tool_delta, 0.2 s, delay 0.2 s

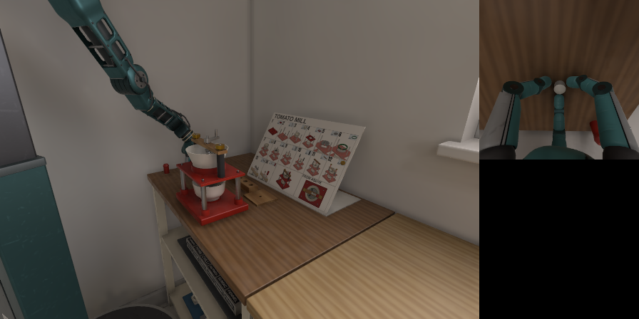R -203 404 1022, 0 100 0, -100 0 -8, 30, tips 0 -24 152, 20 12 152, -20 12 152. Base. Camera 420, 0 32 95, 100 1 0

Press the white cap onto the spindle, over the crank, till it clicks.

R501500500500500500488t500508500i495497500m506497500 B500500500
